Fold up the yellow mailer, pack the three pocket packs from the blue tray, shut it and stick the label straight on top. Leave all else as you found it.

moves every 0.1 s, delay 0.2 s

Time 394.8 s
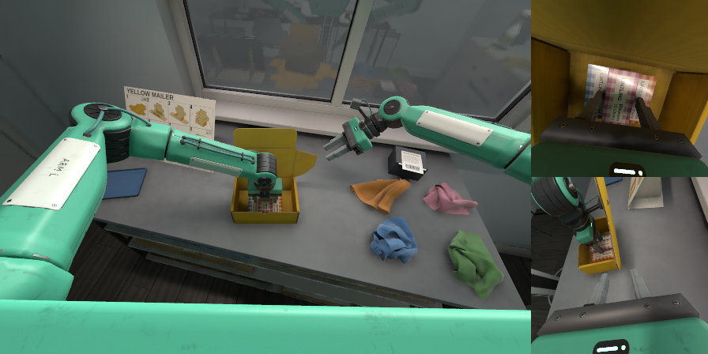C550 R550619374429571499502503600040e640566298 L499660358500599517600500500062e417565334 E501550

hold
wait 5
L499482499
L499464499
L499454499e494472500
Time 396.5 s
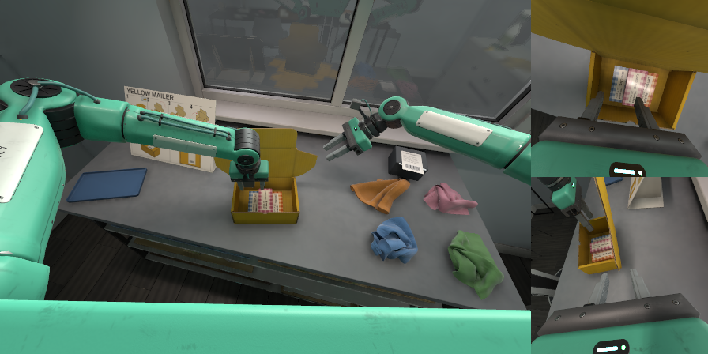C550 R550619374429571499502503600040e640566298 L486637355500599517600500500046e402551329 E501550

L462487493500503500500
L463486494500515495500
L465486494499528490500
L465485496500535488500e449502459
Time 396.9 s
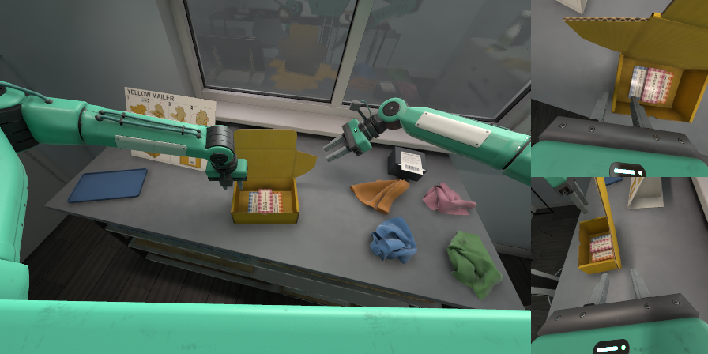C550 R550620375429571499502503600040e640566298 L471633353502598517600499496040e387548322 E501550

L466484500503536487500e455504458
L470484509506536486500e462509461
L475485519508536486500e474513471
L483487527510535485500e485516483
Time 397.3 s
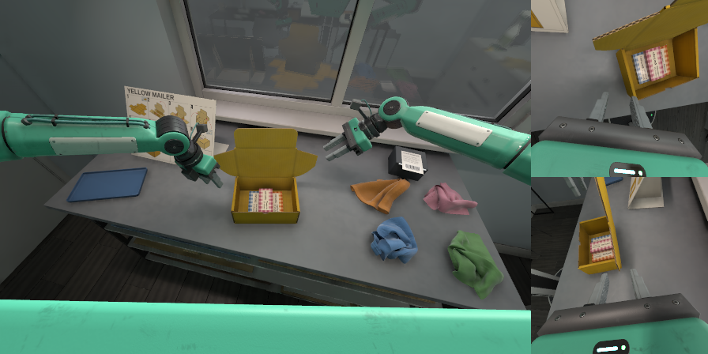C550 R550619375429571499502503600040e640566298 L457626352526596511584483449040e366548305 E501550

L490488532511534485500
L494489534514533484500
L496491532516532484500
L498491529519530483500
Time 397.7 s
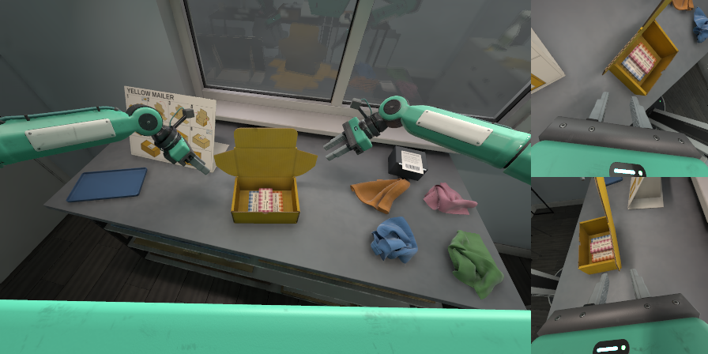C550 R550618375429571499502503600040e640566298 L450621364550586505544479413040e358554296 E501550

L499491526519527483500
L499494516513517489500
hold
hold
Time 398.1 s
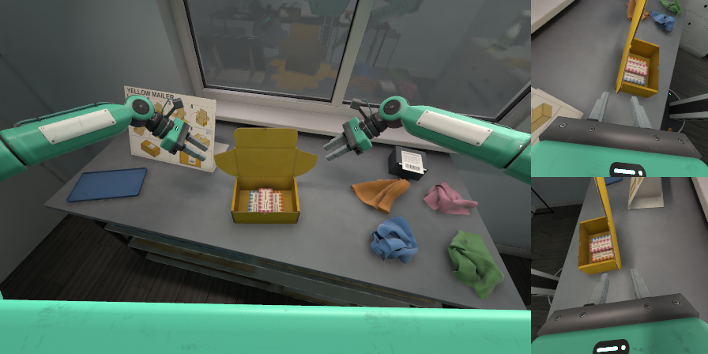C550 R550619375429571499502503600040e640566298 L449617376570572499502497400040e360564298 E501550

hold
hold
hold
hold
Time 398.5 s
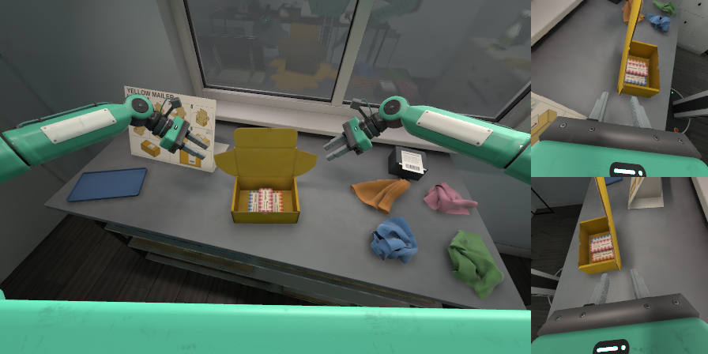C550 R550618375429571499502503600040e640565298 L449617377571571499500499400040e360566299 E501550

L501500499
Le503497504
hold
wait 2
R490508499501499500500 L508508497
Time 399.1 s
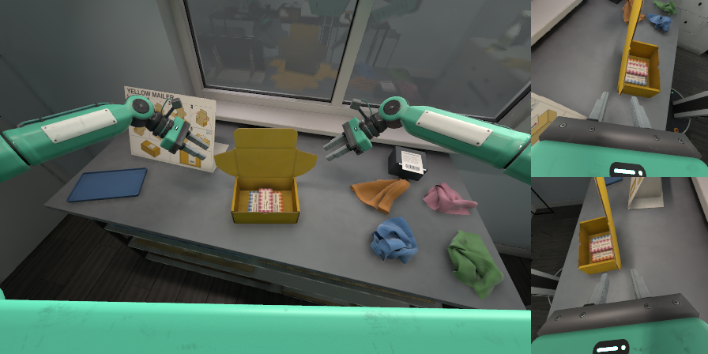C550 R550619375429571499502503600040e640566298 L450618377571571499500499400040e360565299 E501550

R481518499 L517517496
R476524499501499500500 L522523495
R479521500501499500500 L519521495
R486512498 L512513496
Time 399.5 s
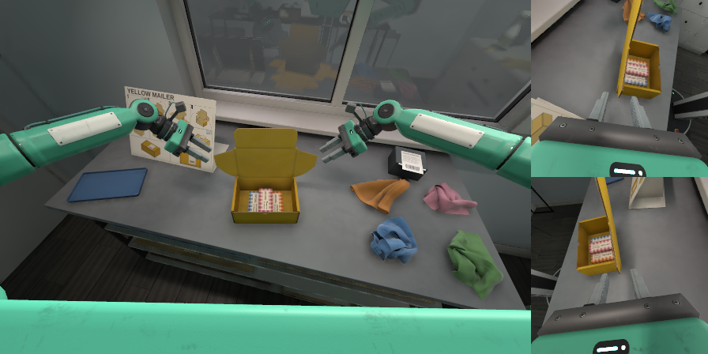C550 R546623375429571499501502600040e638568300 L453621376571571499500499400040e362567301 E501550

R496503498501500500500 L504504497
hold
R500499498501500500460 L500498498500500500460
R500499499
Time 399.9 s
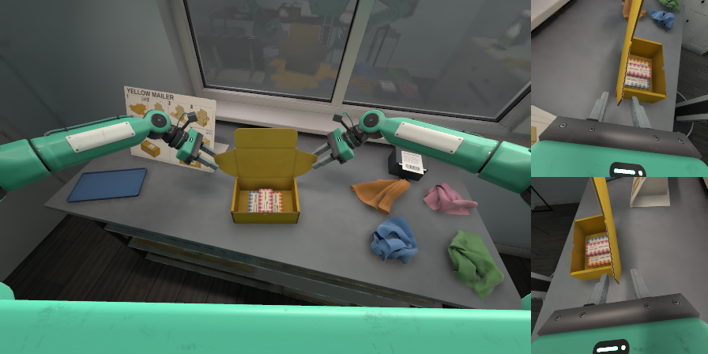C550 R541628374429571499500501600040e635571302 L458628375571571499500499400040e364570302 E501550

L500499500
hold
hold
hold
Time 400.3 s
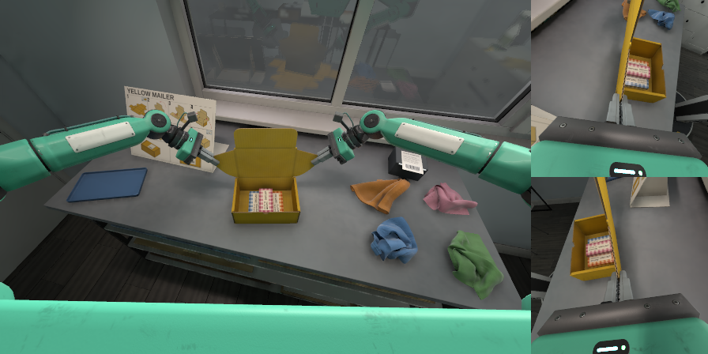C550 R541628374429571499500501600003e635571302 L458627375571571499500499400002e364570302 E501550

hold
hold
R500498500
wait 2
L500499498
hold
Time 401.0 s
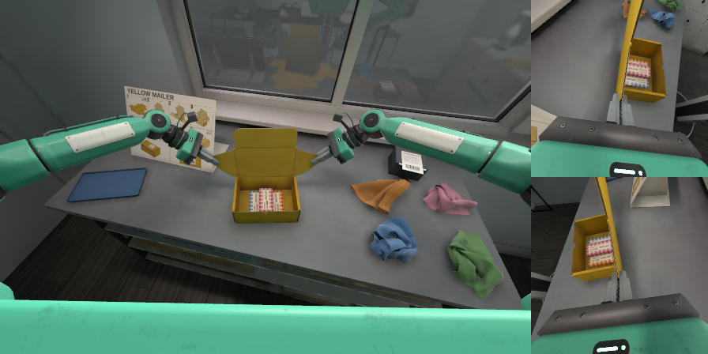C550 R541628375429571499500501600002e635571302 L458627375571571499500499400002e364570302 E501550

R500499498501502500500 L500499497500499500500
R499499493501512499500 L500499493500489500500
R499499488500522499500e516485485 L501499487499478501500e485488484
R497499485501525499500e515477487 L503498484499475501500e486482485
R496499487501524499500e509475492 L504498486499476500500e491476492
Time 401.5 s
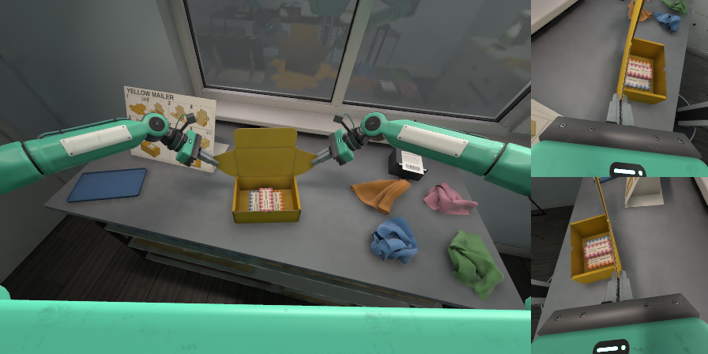C550 R540628373430571507511501599002e637570300 L458627373570571507510500401002e362569299 E501550

R496499489501523499500e504476497 L505499489499478500500
R496500489500522500500 L505500489499478500500
R494500489500521500500 L507500488498479500500
R493499490500520500500e498495504 L508499488498480500500e499512498
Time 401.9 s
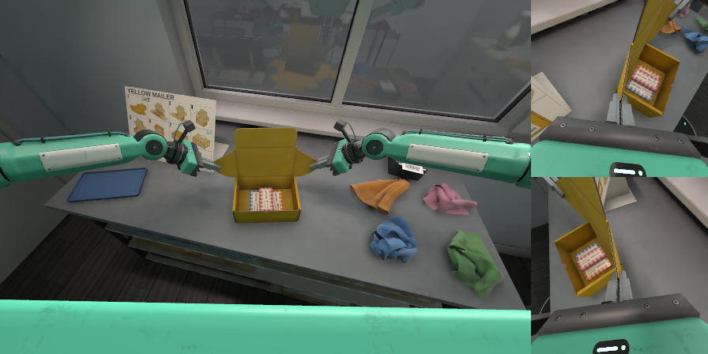C550 R539628368437571531545501589002e642560296 L460627369563571531543500410002e357560295 E501550

R492499491500520500500e501532496 L508499489498480500500e498530496
R491500491501521499500e500548495 L508500490499479500500e500538497
R490501490502527500500e491547503 L511500490500474500500e509540505
R486501489502533500500 L515502489501467500500e519545515
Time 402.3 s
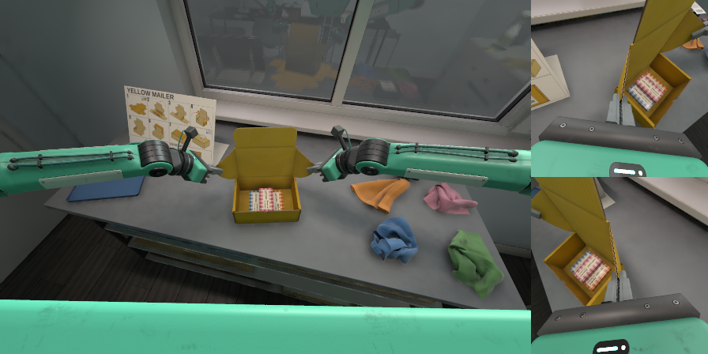C550 R536628364449572547569501573002e643561295 L462627365551572548568500427002e356562293 E501550

R483502490504537500500 L517503489502463499500e532546526
R481503491506539501500 L518503490504461498500e543546533
R483506490510535502500 L516506490509465497500e548545530
R486509488515530503500 L514509489514470496500e546545521
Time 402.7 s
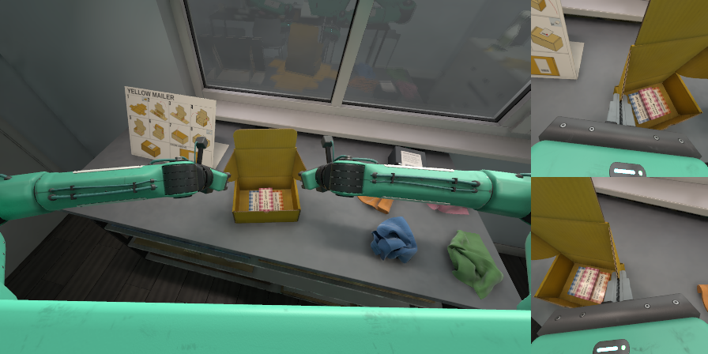C550 R530628360477569568594499533002e635578301 L468627361523569568594502466002e363579299 E501550

R491513486519521503500 L509512487518480496500e534541507
R496515486522511501500 L505514486521489497500e519534497
R500517487523504500500 L501516487522495498500e509529490
R501517489522502499500 L500516489521498498500e505523489
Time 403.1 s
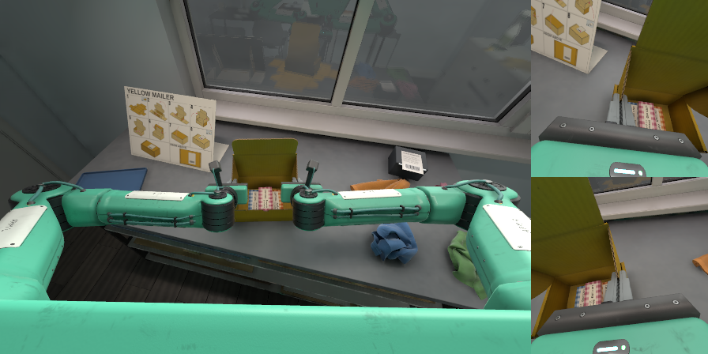C550 R525632355502551586600502497002e617595309 L473631356498551586600500502002e381597308 E501550

R502516492520501499500 L499515491519500499500e503518489
R503515494518500498500 L498514493518501500500e502515491
R503512496513500498500 L498510495512501500500
L499505497505500499500
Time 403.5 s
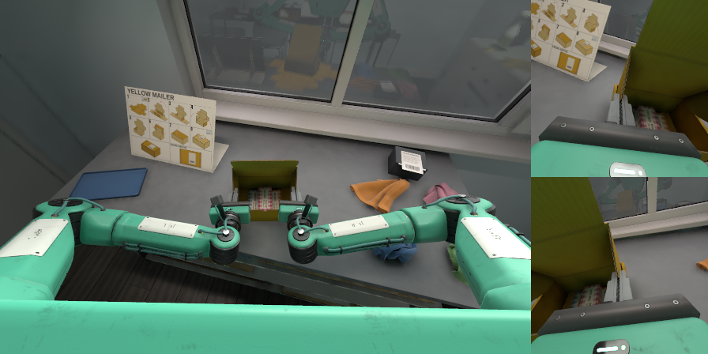C550 R524638352502523597600503497002e614605306 L474638352497523597600499503002e384607304 E501550

hold
hold
L499500499500500499514
hold
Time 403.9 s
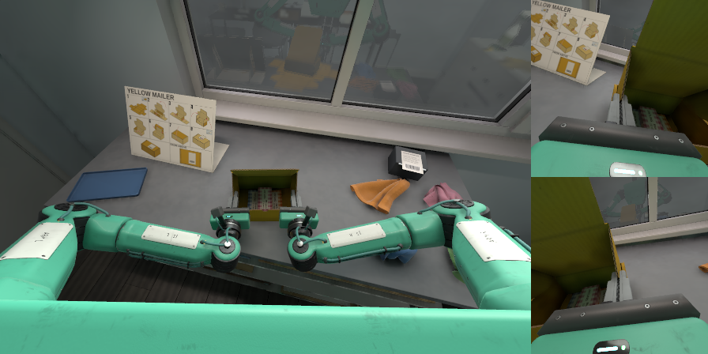C550 R525640351501515599600503499002e613607305 L474640351498515599600499503002e385609303 E501550

hold
hold
L500499499
L500496487
L500491468e500506495
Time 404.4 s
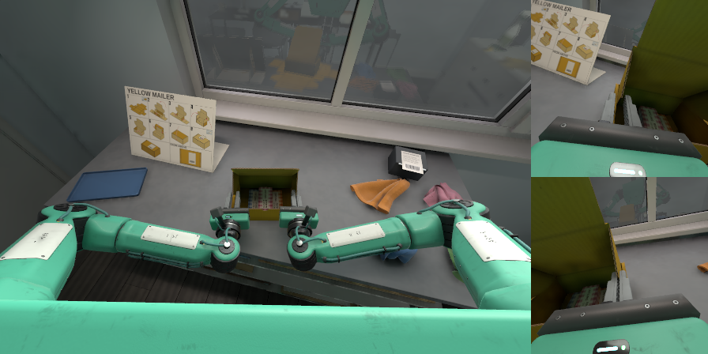C550 R525640351502515599600502497002e613608305 L473640351498515599600498502016e385609303 E501550

L493489466494502507500e492496497
L483490483484505517500e480476502
L474490498477508525500e470458504
L471487503475510527500e467449504
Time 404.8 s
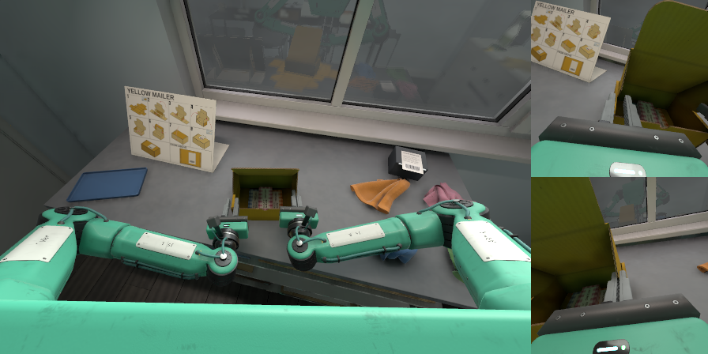C550 R525640351502515599600502497002e613608305 L472637342498518598600502501016e383610301 E501550

L473482504474513526500e469444503
L478476505474515524540e474441503
L486471507474517522540e481441505
L493467508475519521540e489442508
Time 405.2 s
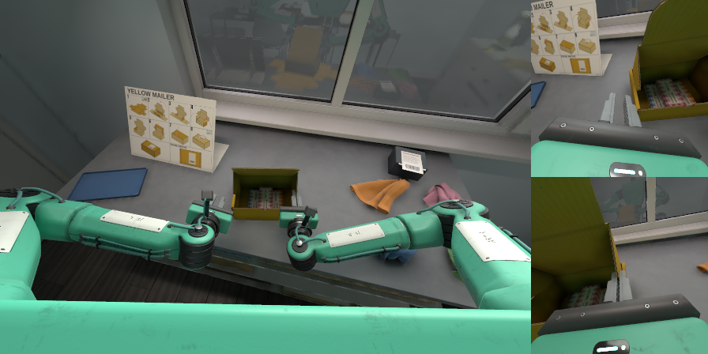C550 R525641351503515599600502497002e613608305 L461632343498550586592535481016e371590303 E501550

L499464509475522519520
L503463510474523517500
L508463510474524515500
L513464510474525513500
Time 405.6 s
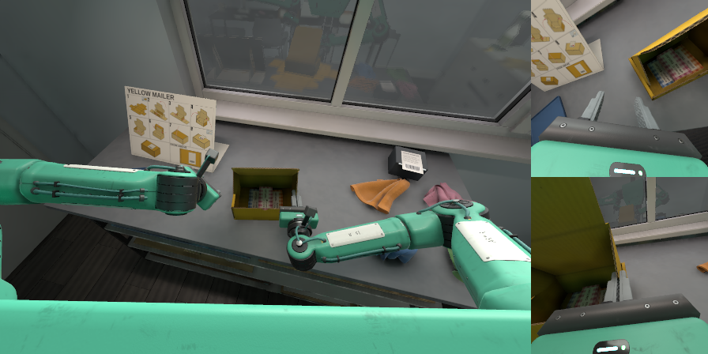C550 R525640351503515599600502497002e613608305 L457619346499578563569546444056e366567305 E501550

L522469508475527510500
L531477506475528507500
L538485504476526505500
L541492503479523502500
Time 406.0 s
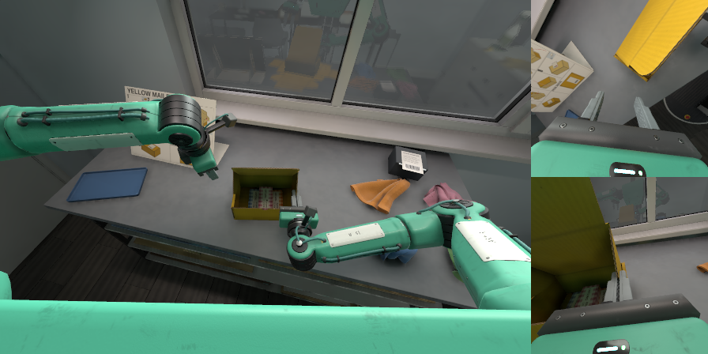C550 R525640351503515599600502497002e613608305 L462605350499595530535528411057e372551312 E501550

L542496504486516501500
L540499504e539498521
L538501504
L536504504
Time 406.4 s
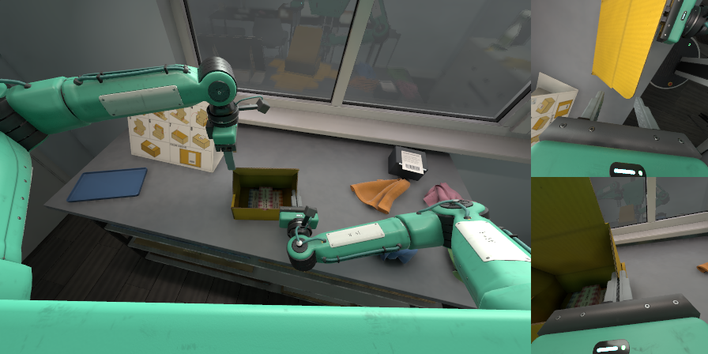C550 R525640351503515599600502497002e613608305 L479600353500600500502500400057e390550324 E501550

L533509503
L529514501
L521519497500500499500
R497499497 L510525493
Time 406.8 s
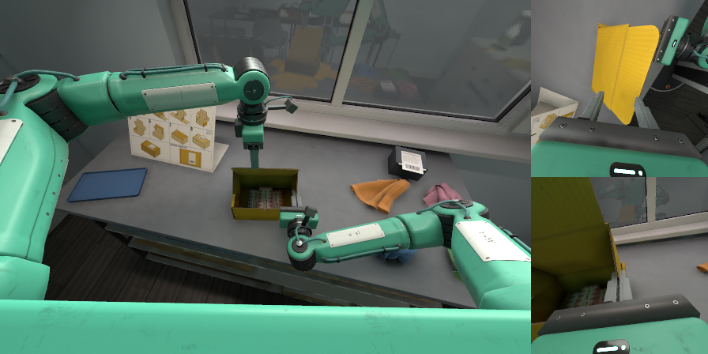C550 R525641351503515599600502497002e613608305 L494602355499600500501500400057e404550331 E501550

L502527489
L499524488e496510499
L499523491
L499523495
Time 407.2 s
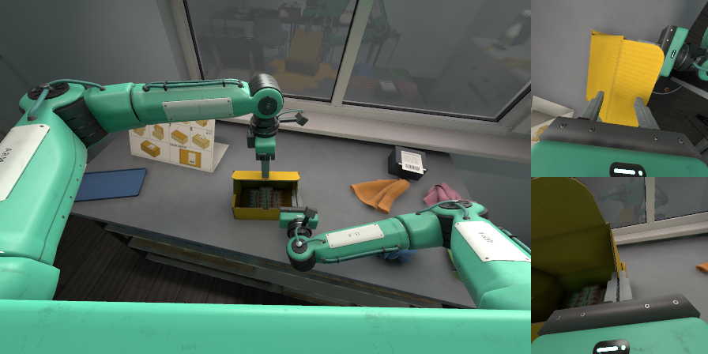C550 R525641351503514599600502496002e612608304 L499611352499600499501499400057e409555332 E501550

L499523500
L499521505
L498521507502500500500
L498520509503500500492
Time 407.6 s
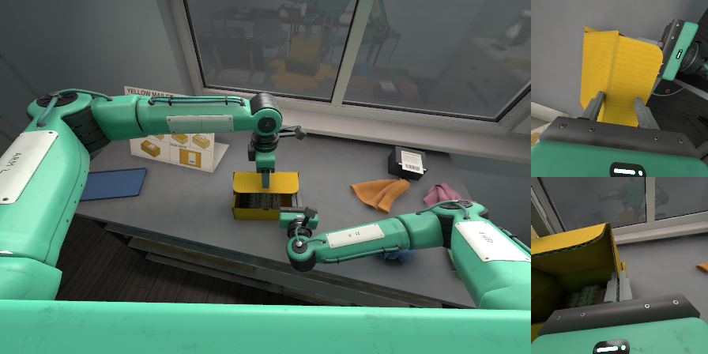C550 R525641351503515599600502497002e612608305 L500619351500600499501499400057e409558332 E501550

L499516508507500500500
L498512506512500500483
L498510504515500500500
L498509503514499499490
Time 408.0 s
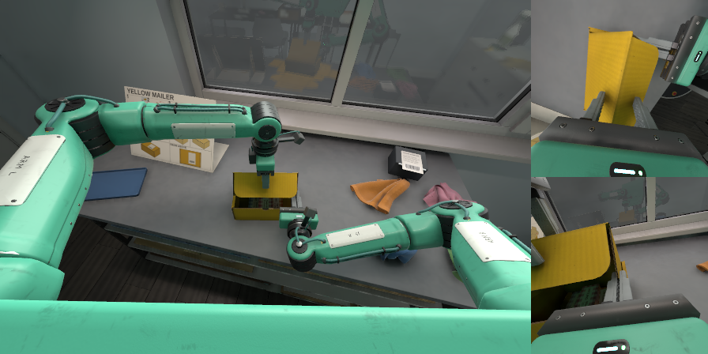C550 R525641351503515599600502497002e612608305 L500625355500600505501505400051e409561332 E501550

L498508503513499499500e500498500
Re501500500 L498507501511500500496e500499500
L498506501508500500500
hold
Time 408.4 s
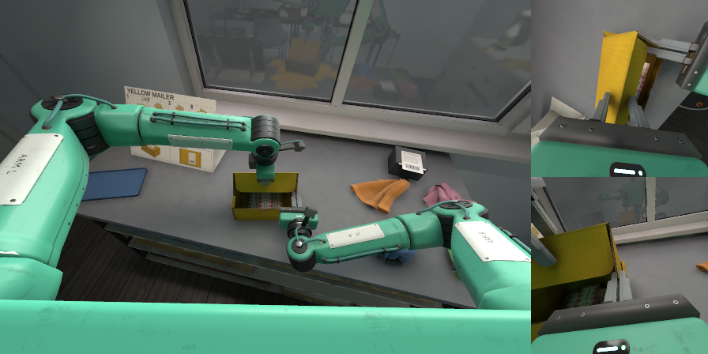C550 R525640351503515599600502497002e613608305 L500625357500596527501527404034e408558332 E501550

hold
hold
R499498499501500500514
hold
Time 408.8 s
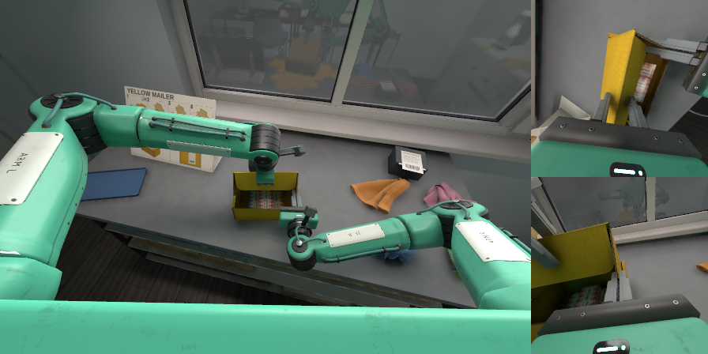C550 R525641351503516599600502497002e613608305 L500626358500594535501535406032e408559332 E501550

hold
hold
R500499494
R499495477
R502490463e503505493 L498504498501500500500
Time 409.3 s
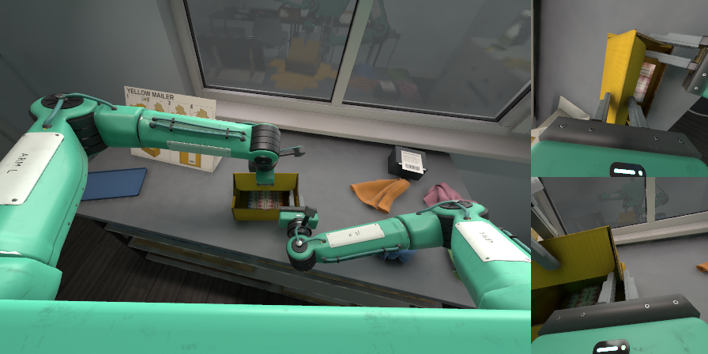C550 R525640351503515599600502497016e612608305 L500627358500594534501534406032e408559332 E501550

R517485471e517493491 L498509493507499501500
R534485491499500498500e533479489 L498514489513499501500
R545492506498501490500e539471488 L499517488514500500500
R548499512496501481518e536468489 L499517489512500500504
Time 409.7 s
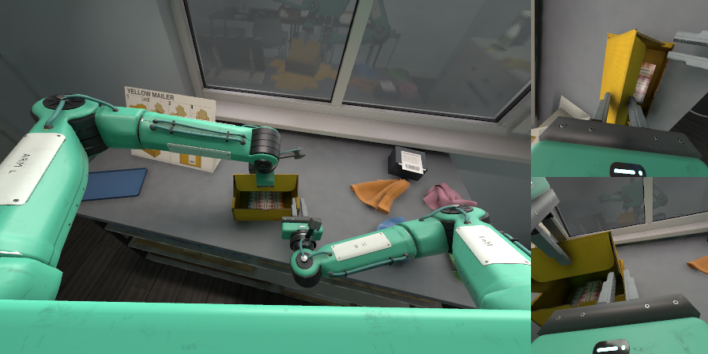C550 R528637341503515599600502497016e615609302 L500628357500592538501538408032e409560332 E501550

R550502516495501477500e535465487 L499517490509500500500
R553503517495500477500e535464483 L498517491505500500508
R557503517494500477500e535463479 L498516494499500499500
R559503517494500477500e533464476 L498514493493500499512
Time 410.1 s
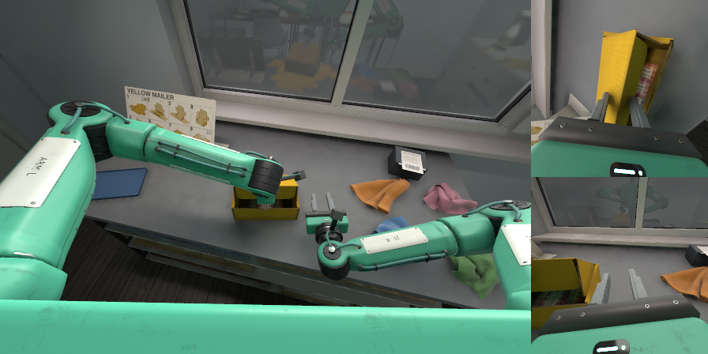C550 R547635345507519598598480497034e631596297 L500635353499584554500554416038e411564333 E501550

R561502518494500477500e530465473 L498510487485500500500
R562502518493500477500e527466472 L498506481479500500511
R563503518493500477500e523471472 L499503481476500499500
R563503518492499478500e520474471 L499504485476500500503
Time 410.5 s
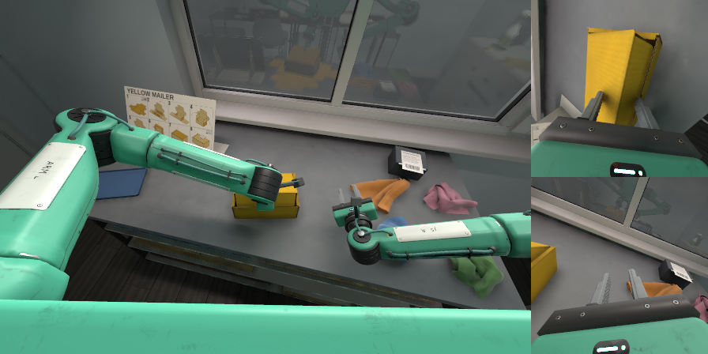C550 R571637353513523596586449500034e645581287 L499640350499588547500547412058e411567332 E501550

R563502519492499478500e517478472 L499506490477500500500
R563502518492499478500e513481476 L499508493480500500500
R561503518492499478500e510489478 L499511495486500499500
R559502517491499478500e508493480 L499513496491500499500
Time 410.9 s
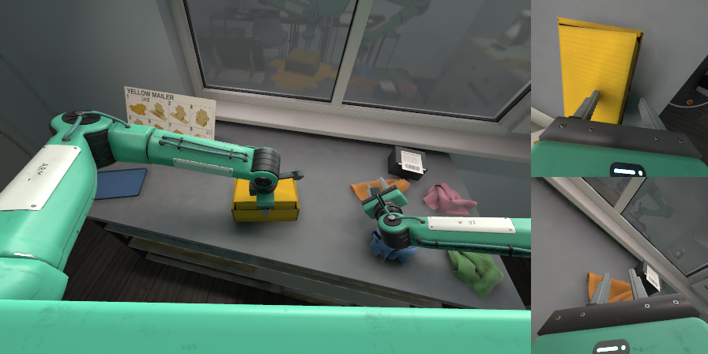C550 R598639361520528594565424509034e654569274 L499642344499599515501515401073e409568332 E501550

R556502516491498478500e506493485 L498509498
R554501515491498478500e503492493 L498503499498500500500
R551501514490498478500 L498493499
R543500512491498481500 L498485499500498500500
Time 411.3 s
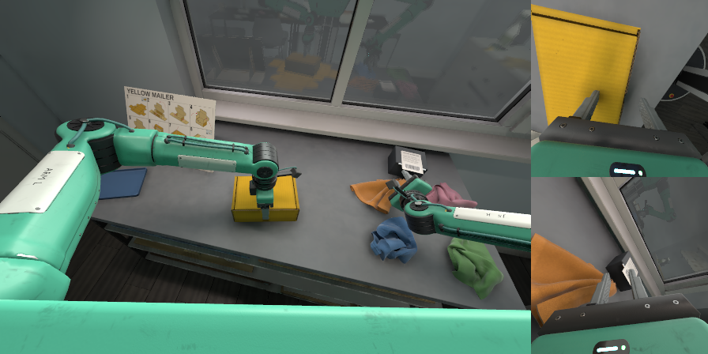C550 R623641369528532591537409520034e657565265 L499647342500600500501500400073e409572331 E501550

R525500506494499489500 L496479501500494500500
R508499501498500496500 L492479503500487501500
L487480507500478501500
L483483509500470500461
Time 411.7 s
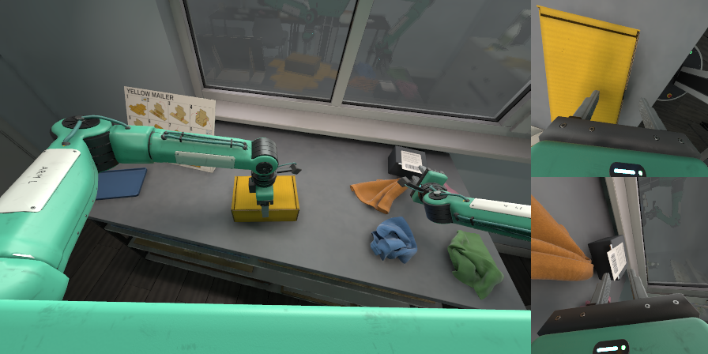C550 R640642374533534588513406532034e658563263 L499642342500600500504500400073e407570331 E501550

L480486511500467500500
L479487511500466500500e485492495
L479488511500466501500e486493495
L479488512500466501500e485496494
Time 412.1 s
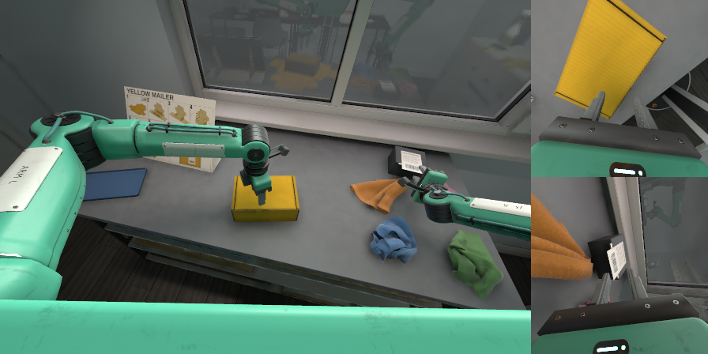C550 R641642374534534588512406532034e658563264 L493635346500600500542500409042e401567329 E501550

L478490512499467500500e484497493
L479490512500467500500
L480490511500466500500
L481491510500466500500
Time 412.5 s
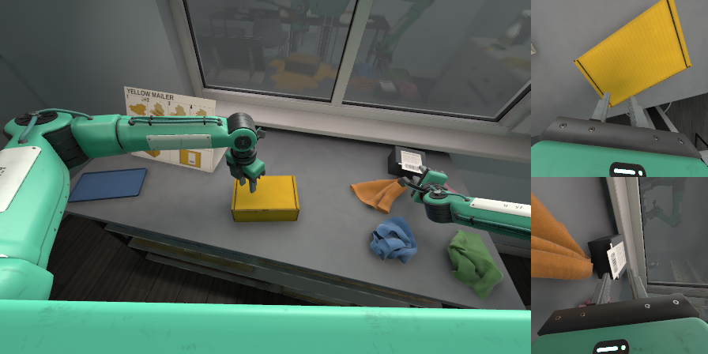C550 R641642374534534588512406532034e658563264 L484630351500600500580500440034e394564327 E501550

L482492509500466500500
L484493508500470501500
R499498499 L490495504499481501500
hold
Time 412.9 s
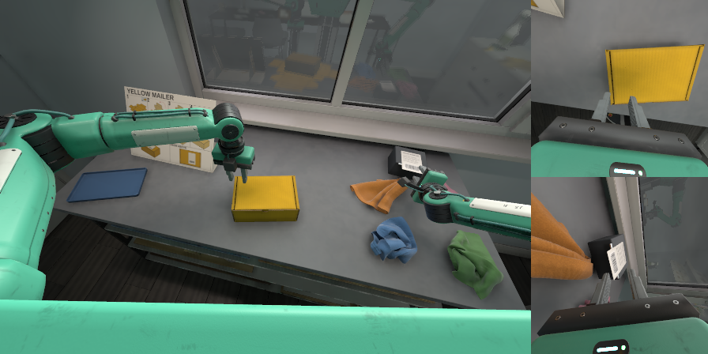C550 R641642374534534588512406532034e658563264 L476627356500600500599500485034e389564324 E501550

L499499499
hold
hold
hold
